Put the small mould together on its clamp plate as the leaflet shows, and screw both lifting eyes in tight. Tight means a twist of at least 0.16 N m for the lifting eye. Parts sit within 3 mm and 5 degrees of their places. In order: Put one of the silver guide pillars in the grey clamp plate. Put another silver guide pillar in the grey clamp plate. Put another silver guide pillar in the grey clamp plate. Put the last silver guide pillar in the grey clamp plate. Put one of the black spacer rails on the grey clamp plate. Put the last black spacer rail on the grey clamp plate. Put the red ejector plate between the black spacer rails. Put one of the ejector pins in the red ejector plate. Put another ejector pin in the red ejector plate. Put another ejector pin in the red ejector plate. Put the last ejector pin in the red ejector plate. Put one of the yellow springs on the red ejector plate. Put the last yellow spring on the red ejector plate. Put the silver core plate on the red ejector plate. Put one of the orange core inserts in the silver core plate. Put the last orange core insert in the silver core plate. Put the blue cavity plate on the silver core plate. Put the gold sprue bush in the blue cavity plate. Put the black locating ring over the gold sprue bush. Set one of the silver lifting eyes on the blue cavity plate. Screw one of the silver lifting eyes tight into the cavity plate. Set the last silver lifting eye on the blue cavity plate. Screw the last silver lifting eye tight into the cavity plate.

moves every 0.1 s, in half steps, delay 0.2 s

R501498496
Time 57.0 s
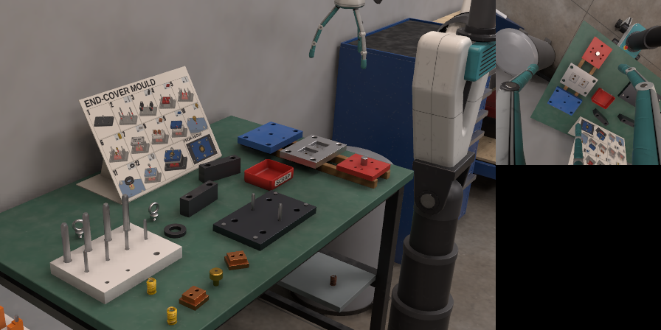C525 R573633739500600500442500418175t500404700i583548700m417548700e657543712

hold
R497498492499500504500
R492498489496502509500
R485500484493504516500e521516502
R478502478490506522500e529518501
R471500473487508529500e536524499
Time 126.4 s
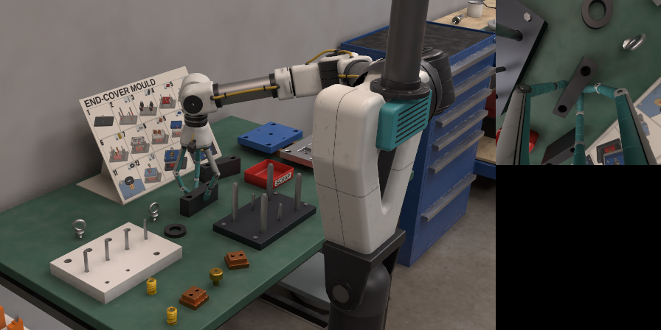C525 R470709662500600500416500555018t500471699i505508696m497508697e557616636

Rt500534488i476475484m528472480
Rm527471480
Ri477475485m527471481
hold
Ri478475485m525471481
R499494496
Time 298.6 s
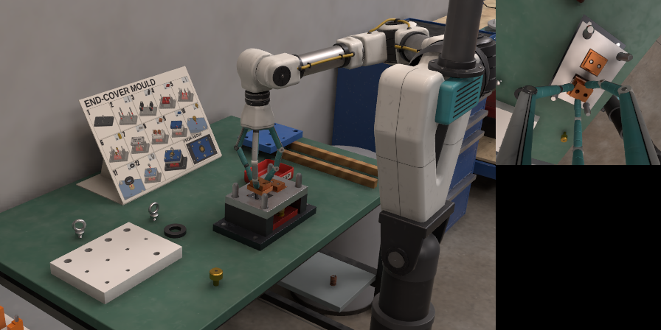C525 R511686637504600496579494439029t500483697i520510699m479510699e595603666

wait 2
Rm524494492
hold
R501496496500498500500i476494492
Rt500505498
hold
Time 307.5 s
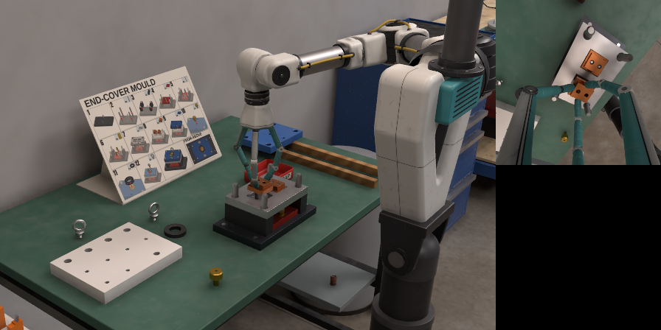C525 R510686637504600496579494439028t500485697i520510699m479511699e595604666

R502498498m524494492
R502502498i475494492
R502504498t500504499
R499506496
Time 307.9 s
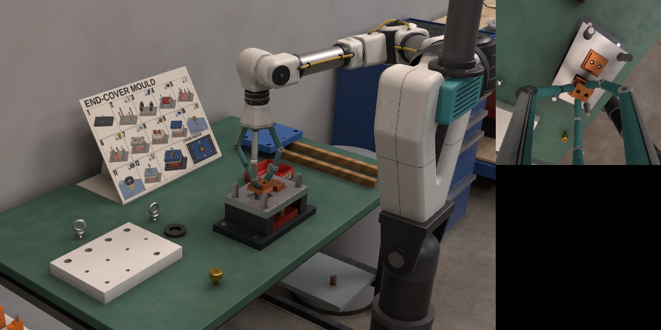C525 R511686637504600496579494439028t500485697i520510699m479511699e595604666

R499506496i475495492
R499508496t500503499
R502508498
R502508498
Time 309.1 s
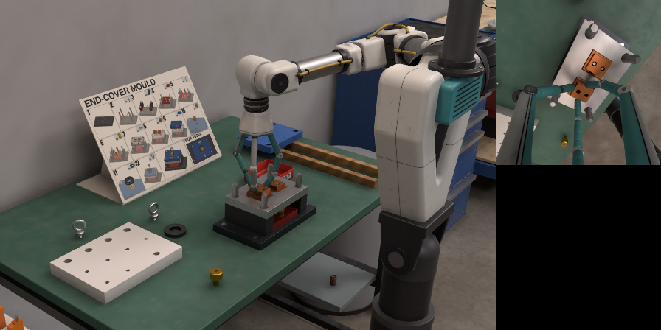C525 R510690637504600496579494439028t500485696i520510699m479511699e595606665

R500496498
Rt500501500
Ri476495493
hold
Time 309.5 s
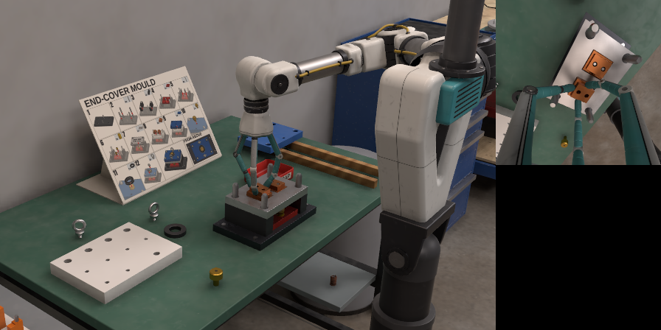C525 R510691637504600496579494439028t500485697i520510699m479511699e594607665

Rm524495492
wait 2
Rm525496492
Ri476496492
hold
R500496498
R500484498t500501500
R500468498
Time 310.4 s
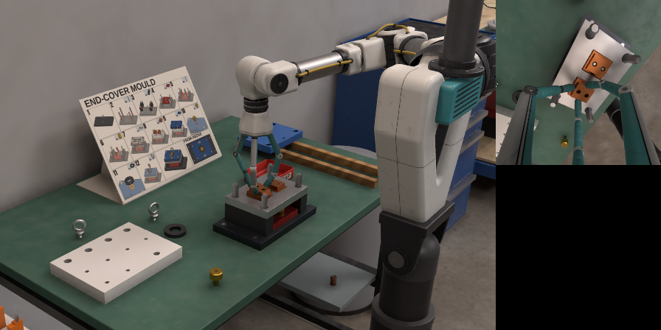C525 R510691637504600496579494439028t500485697i520511699m479511699e595607665

R500466498
R501474496
Ri475496492
hold
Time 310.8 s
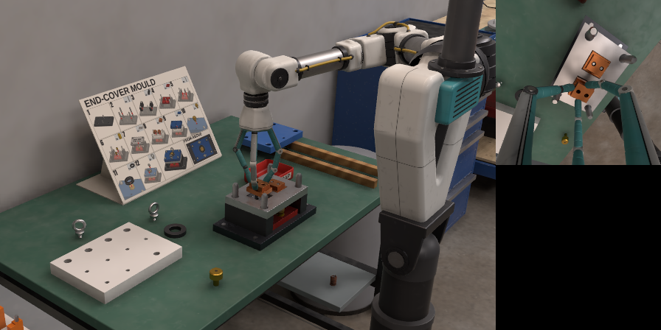C525 R510687638504600496579495439029t500485697i520511699m479511699e595605666

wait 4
R499496496
hold
hold
hold
R499492496500502500500
R499490496
hold
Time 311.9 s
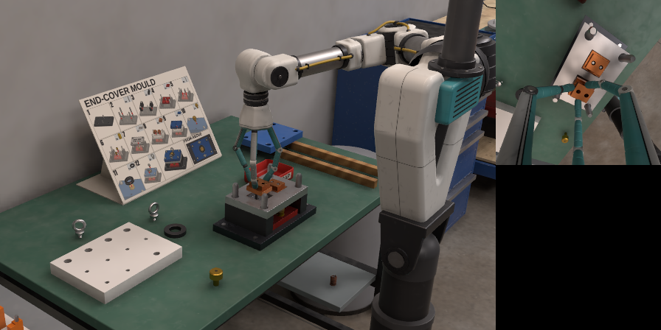C525 R510686637504600496579494439029t500485697i520511699m479511699e595605666

hold
hold
hold
R502498498
R502502498
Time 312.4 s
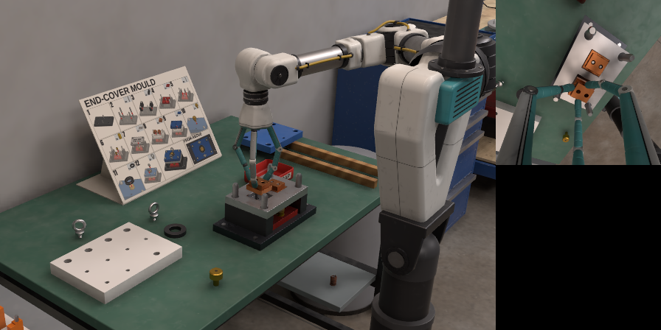C525 R510686637504600496579494439029t500485697i520511699m479511699e594605666

R502506498
R501508496
R499508496
R499508496
R499508496
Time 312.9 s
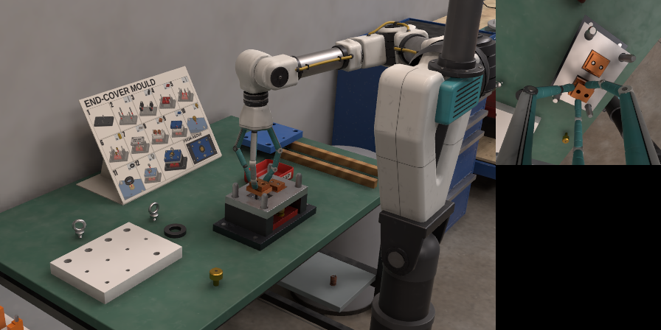C525 R510687637504600496579494439029t500485697i520511699m479511699e594605665

R502506498
R500504498
R500502498
R498502498
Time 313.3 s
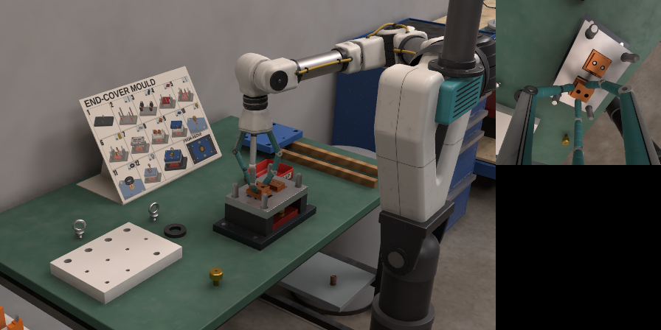C525 R510689637504600496579494439029t500485697i520511699m479511699e594606665

R498502498
R498504498
R500508498
R500512498i475496493m524495493
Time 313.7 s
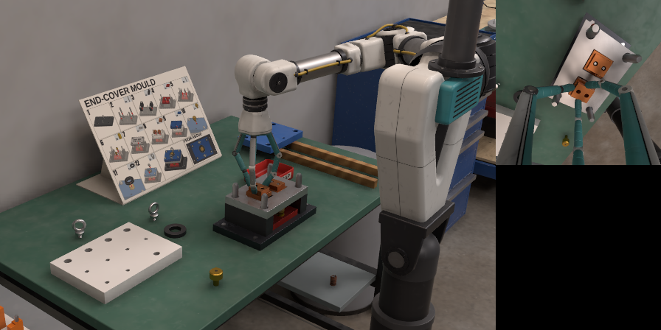C525 R509690637504600496579494439028t500485697i520511699m479512699e594607665

R500496498t500506497i479489493m519488494
hold
hold
Rm520492494
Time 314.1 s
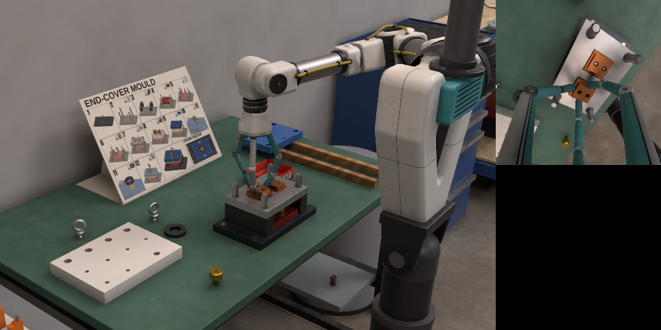C525 R510691637504600496579494439027t500486696i521510699m479511699e594607665

Ri478491493
Rm520494494
R498496498
Rm521494494
Rt500504499m521494493
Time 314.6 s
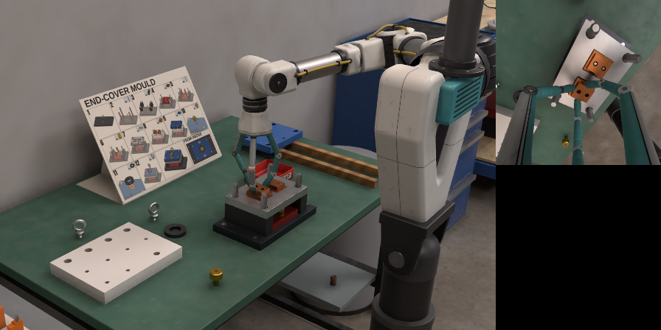C525 R510690637504600496579494439027t500486696i521510699m479510699e594607665

hold
hold
R500486500m521494493
R500470500
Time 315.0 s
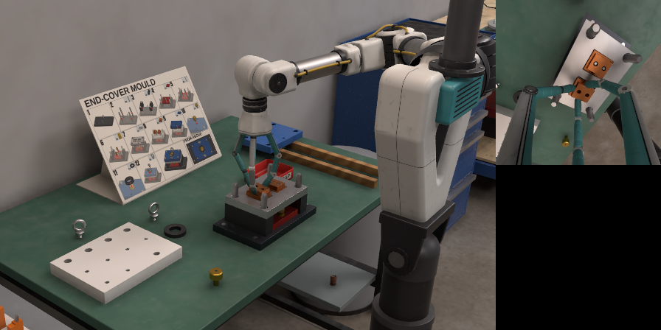C525 R509690637504600496579494439027t500487696i521510699m480511699e594607665

R500466500i477492493m522494493
hold
hold
Ri477493492
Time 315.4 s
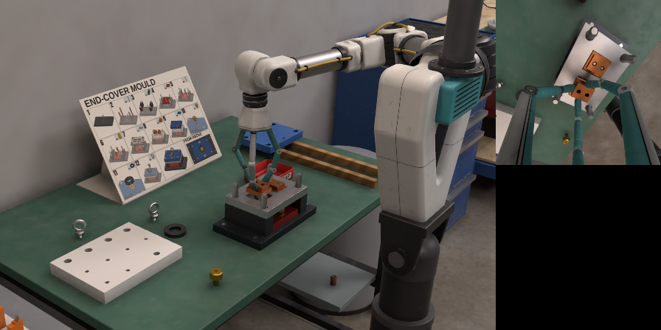C525 R509687638504600496579495439027t500486696i521509699m480511699e594605665

Rt500504499
hold
R501496496500502498500i476493492
R503494495496506493500
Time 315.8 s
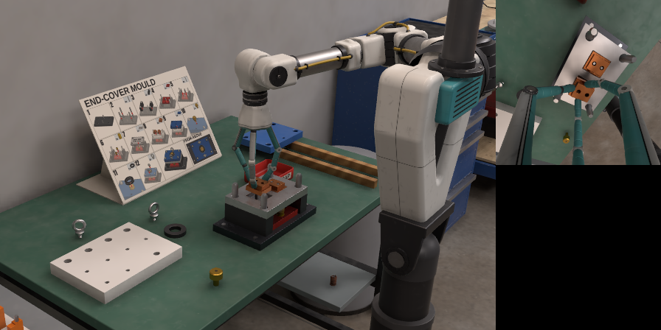C525 R509686638504600496579494439027t500486696i521509699m480511699e594605665

R503494495495508489500t500503499
R501494496496508491500
Rm523495493
Ri476494492
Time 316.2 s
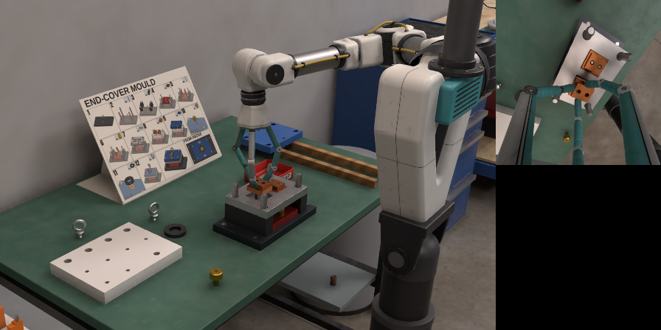C525 R510686637508599494576490436027t500486696i521509699m480511699e592605665

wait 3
R501498496i475494491
R502504498
R502508498t500502499
R500510498i476495492m524495492
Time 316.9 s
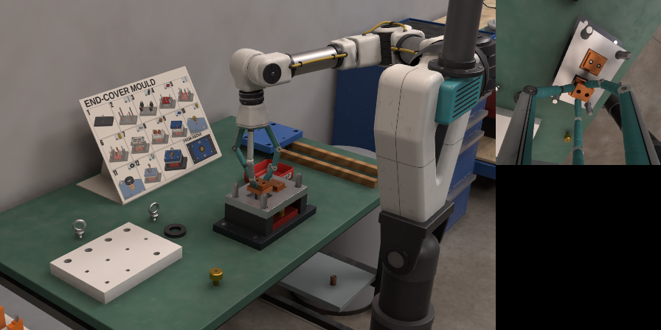C525 R510686637509599493575489435027t500486696i521509699m480511699e592605665

R499506496
R499502496t500502500
hold
hold
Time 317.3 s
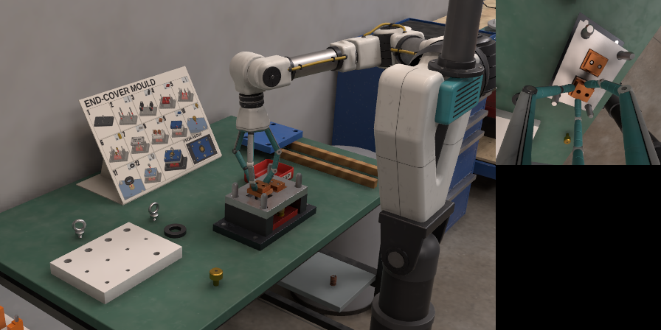C525 R510689637509599493575489435027t500485696i521509699m480511699e592606665

hold
hold
R500500498
R500504498
R502506498
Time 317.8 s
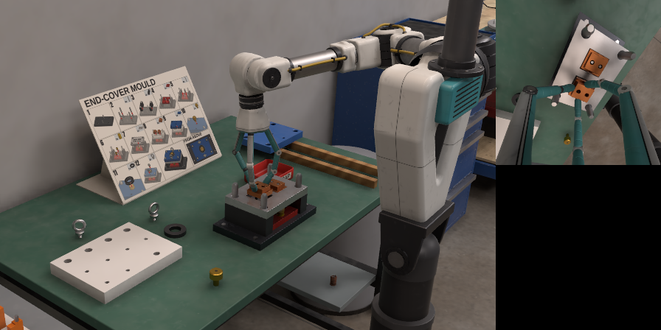C525 R510689637509599493575489435027t500485697i521509699m480511699e592606665

R501508496
R501508496
R501508496i475496492
R500510498t500501500m523495493
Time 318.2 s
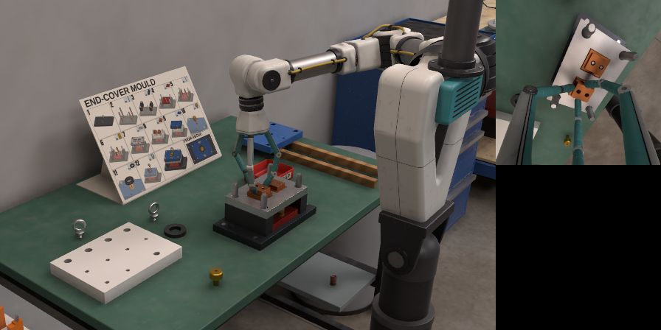C525 R510691637509599493575489435027t500486697i521509699m480511699e592607665

R498510498
R500506498
Ri476496493m522495493
Rt500501500
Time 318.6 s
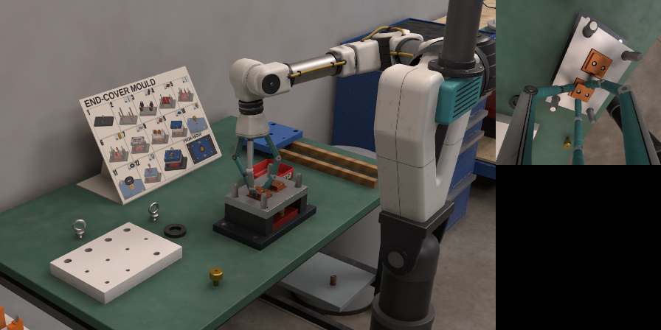C525 R510693637509599493575489435028t500485697i521509699m480511699e592608665

Rt500499500i477496493
Ri477497493m521496493
Ri481495494m518495494
Ri491499498m508498498
Ri500501500m500501500
Ri501501500m499501500
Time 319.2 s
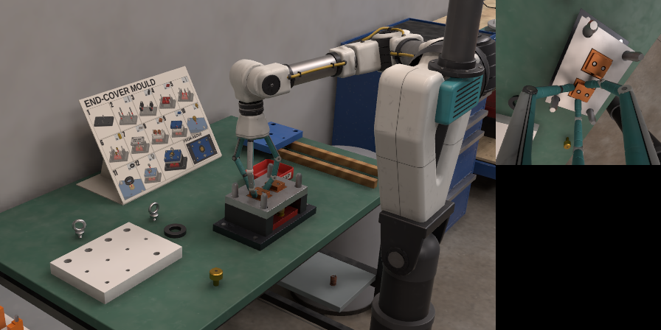C525 R510693637509599493575489435030t500484697i522510699m478512699e592608664

R501498496t500498500i501501500m499501500
R501498496t500497500i501501500m499501500
Rt500496501i503502500m497502500
Rt500487502i508506500m492505500
Rt500487502i506506500m494504500
Rt500489501i503504500
Rt500491501m500501500
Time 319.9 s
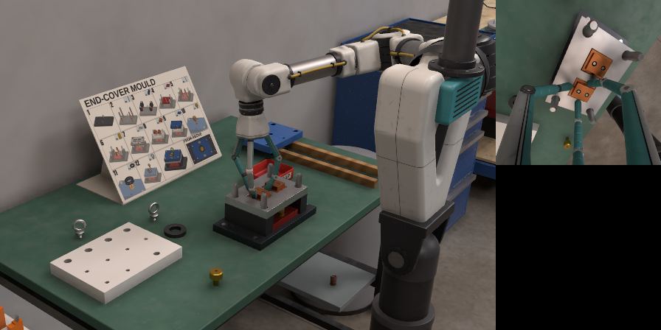C525 R510693637509599493575489435042t500478698i526513699m474514699e592608664

Rt500492501
Rt500493501
Rt500493502
hold
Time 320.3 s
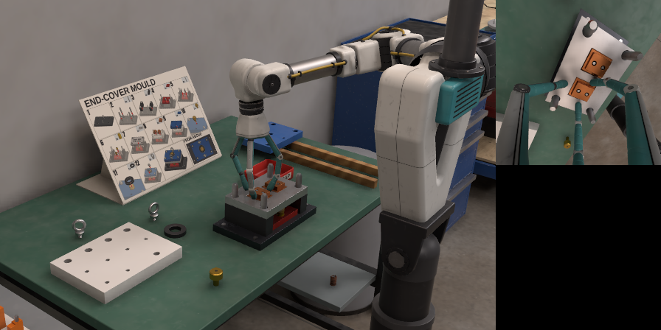C525 R510692637509599493575489435055t500467699i530517699m471517699e592608664

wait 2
R500476498
R500446498
R500418498t500499500
R502408498t500504499
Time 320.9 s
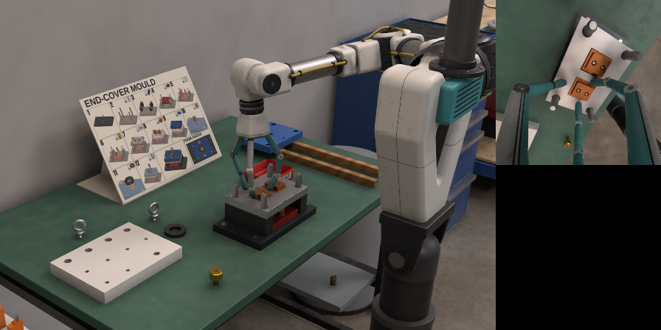C525 R510691637509599493575489435058t500462700i530517699m471517699e592607665

R503430497e503464505
hold
Rt500501500
Rt500501500
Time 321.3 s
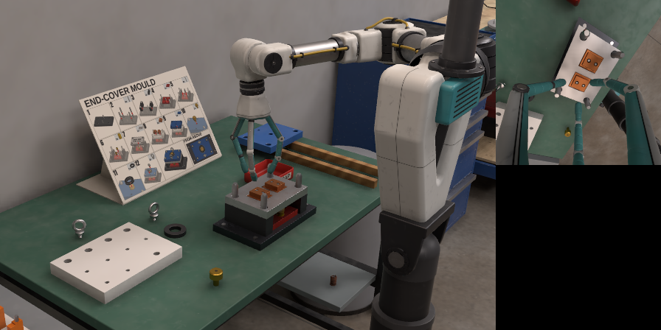C525 R510678637508599493575489435056t500465700i530517699m471517699e592601666

R499496496
hold
hold
B500499500
B503493500
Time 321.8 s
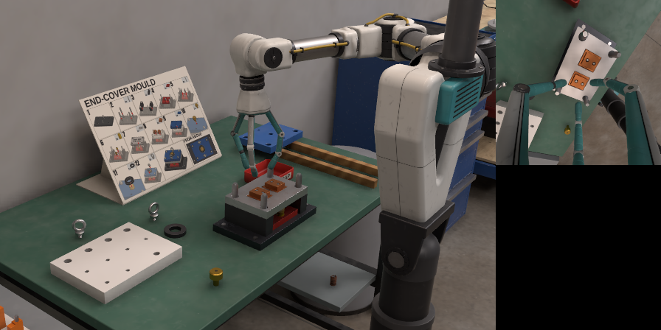C525 R510677637509599493575489435055t500466700i530517699m471517699e592601666

B508481500
B514467501
B518456501
B522448501
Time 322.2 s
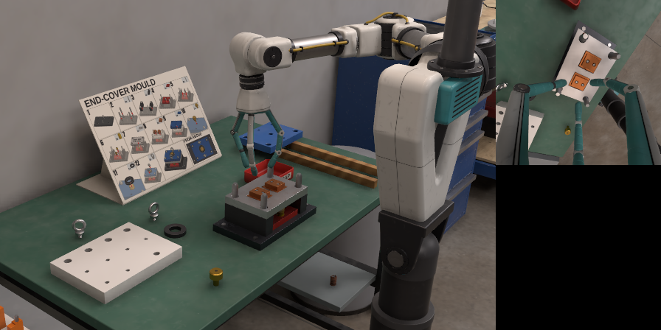C525 R510677641509599494575489435055t500466700i530517699m471517699e594601673

B523445501
B523446501
B521451500
B519458500
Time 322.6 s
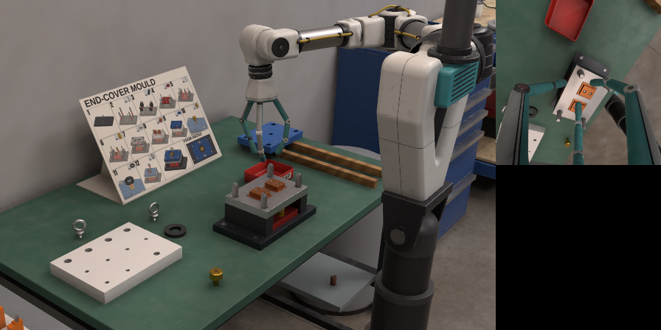C525 R517677666509599493576489435055t500466700i530517699m471517699e601601698

B514469500
B508482501
hold
hold
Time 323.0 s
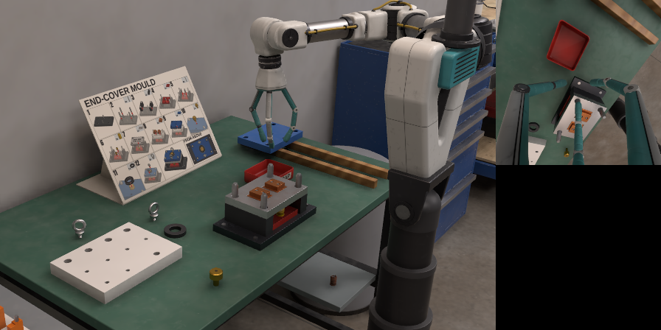C525 R522678684509599492576489436055t500466700i530517699m471517699e603601711

hold
hold
hold
hold
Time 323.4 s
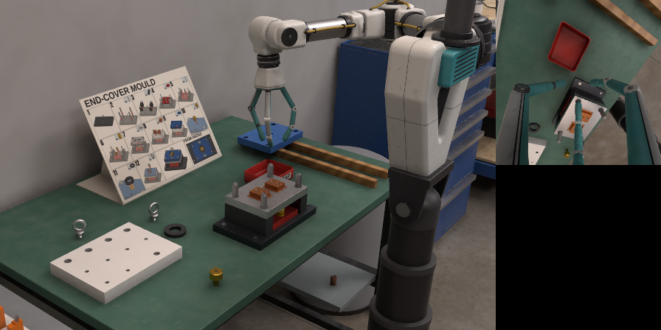C525 R520677682509599494576489436055t500466700i530517699m471517699e602601712

hold
hold
hold
hold
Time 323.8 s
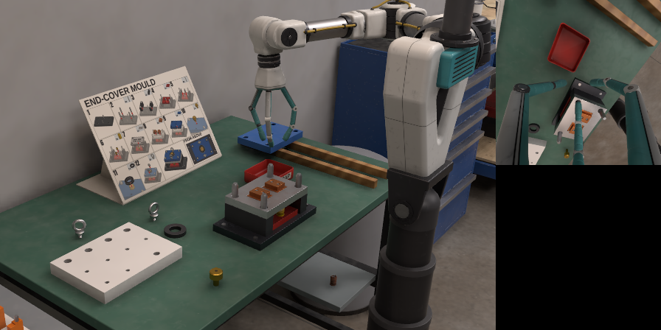C525 R522677684509599493576489436055t500466700i530517699m471517699e603601713

hold
Rt500490501i508505501m492505501
Rt500463501i532519501m468518501
Rt500436494i558534493m442533493
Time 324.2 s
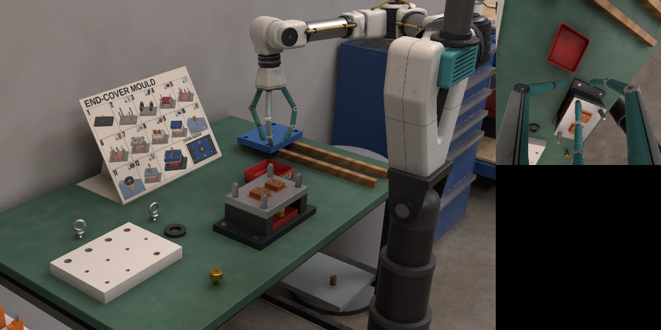C525 R521677684509599493576489436056t500466700i530517700m470517699e603601713

Rt500433485i563537483m436537483
Rt500451483i544525482m456526482
Rt500476489
hold
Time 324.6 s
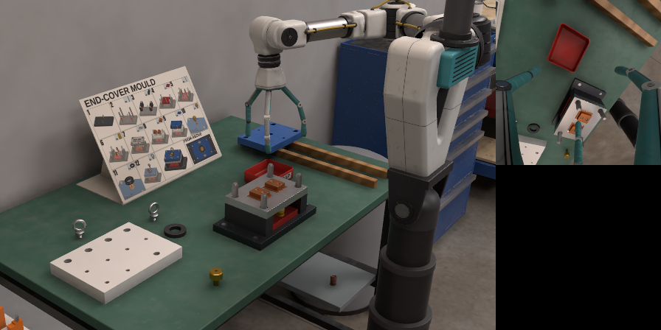C525 R521677684509599493576489436175t500390690i596556690m404555690e603601712

hold
R501498522500528500500t500502501i499500500m501499500
R500498547500558500500t500508503i493496503m507496503
R499498570500580500500t500513507i489494507m511494508
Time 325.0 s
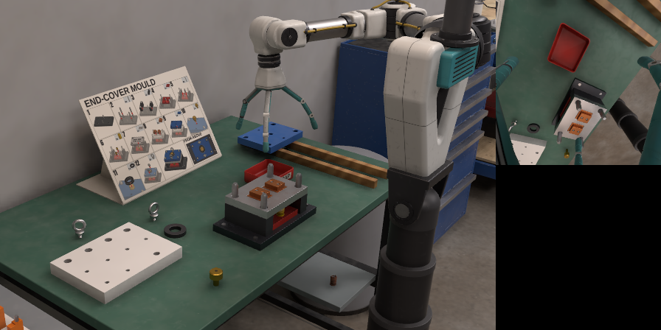C525 R521677684509599493575489435175t500376683i607562683m393562682e603601713

R499498578500586498500t500512508i490494508m510494509
R497496580500588498500t500502501i497498502m504498503
R498496582500588498500t500508503i490494505m511493505e523496503
R498498582502588500500t500503501i499499501m503498501e523494503
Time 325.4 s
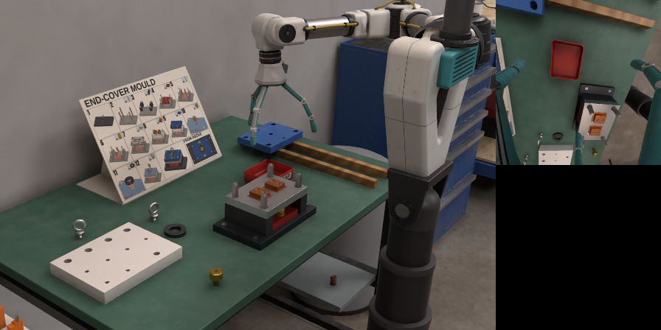C525 R521677695506599489541488410175t500389691i596556690m404556691e608601713

R500498582502588500500t500508504i492496504m509495504e523494503
R500498582502590498500t500511505i486492506m514492506
R499496580502590498500t500515505i480489507m519489507
R497496580502588498500t500512504i483490506m515491505
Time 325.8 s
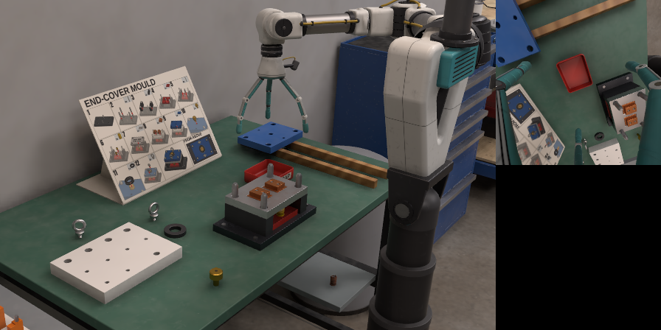C525 R520677707501599488498488401175t500394692i592553692m410552693e611600714

R497496580502588500500t500492499i511506498m488507497
R497496580502588500500t500483495i521512493m478512493
R497498580502588498500m481511493e498500498
R499498580503588497500m493504496e492496500
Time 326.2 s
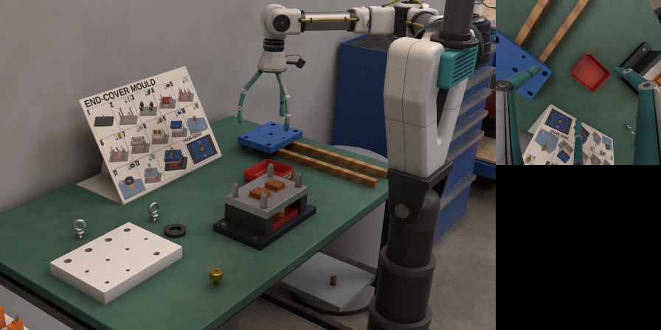C525 R519677723496599489444488418175t500401697i582547698m418547698e613601714

R497498580503588497500t500499499e487498499
R497498579503590497500e484496500
R497496579503590497500e477498499
R497496579503590497500
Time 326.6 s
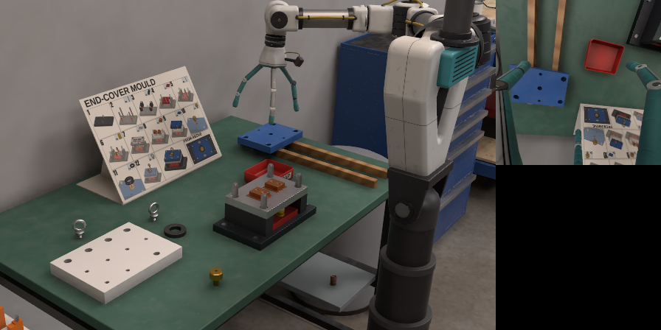C525 R518677737493599493411490456175t500392692i594554692m406554692e611600714

R497496579503588497500
R497498579504588499500
R496502577503588497500
R497520568503588497500
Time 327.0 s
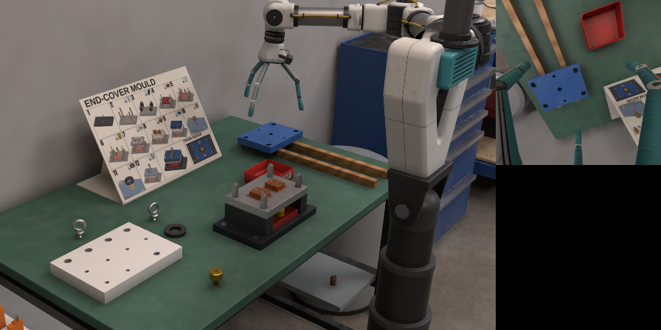C525 R517677751492600497400492506175t500392692i594554692m406554692e606600713

R496538558503584497500
R498560537503562497500
R500568520504534499500e471528488
R501552506
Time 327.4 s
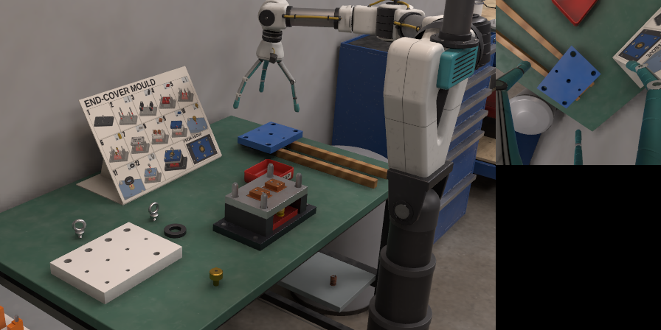C525 R517682763494600502415494552175t500392692i594554692m406554692e598603711

hold
hold
hold
hold
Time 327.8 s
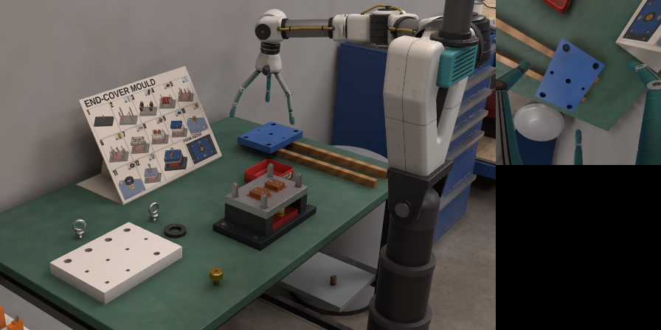C525 R517690765495600503420494560175t500392692i594554692m406554692e597605711

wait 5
R508508507
R514522515
R514540515502502500500
R510552508
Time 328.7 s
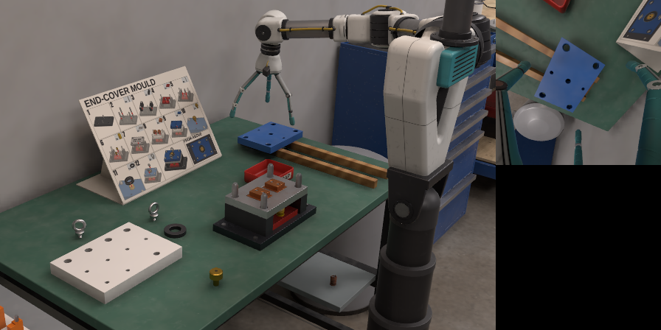C525 R517691766494600504420493560175t500392692i594554692m406554692e597606710

R504558501
R503558497
R501554496
R501548496
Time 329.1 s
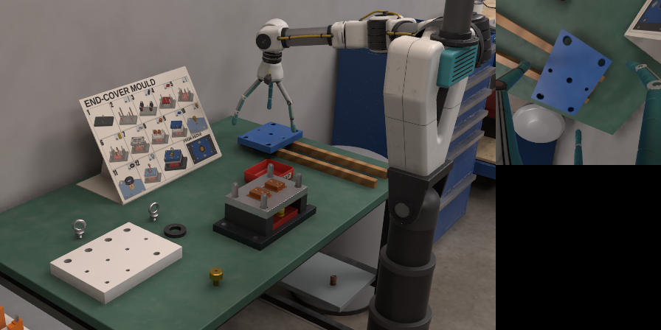C525 R519700768495600504421493561175t500392692i594554692m406554692e595610709

R501532496
hold
hold
hold
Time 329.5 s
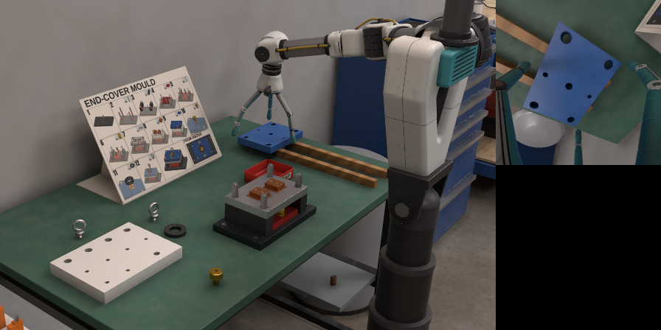C525 R519707768495600504421493561175t500392692i594554692m406554692e593614708

hold
Rt500505504i495497504m505497504
Rt500511507i490494507m509495507
Rt500513506i489493506m510494506
Rt500514503i489493503m511494503
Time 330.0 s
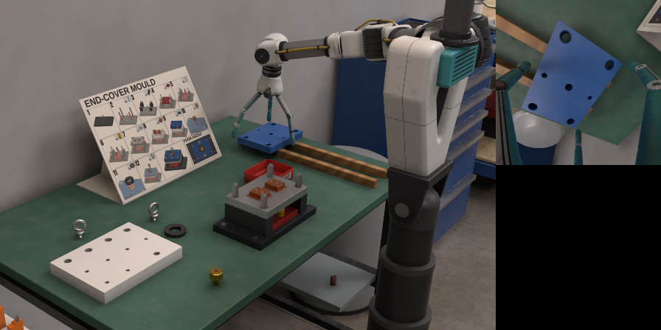C525 R519708768495600505421493561175t500395695i591553695m409553694e593614708

Rt500511501i490494501m511494501
Rt500500501i490494501m497501500
Rt500499501i488491501
Rt500505502i497496502m504495502
